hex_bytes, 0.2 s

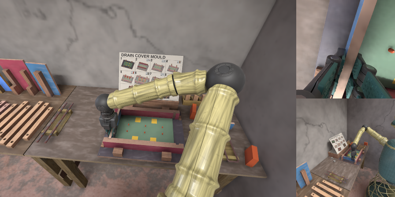R -185 669 452, -1 100 -1, 100 0 -8, 13. Base. Camera 1492, 2 67 75, 100 -3 0

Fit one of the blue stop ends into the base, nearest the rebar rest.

8008008008027F9801C6D800800800
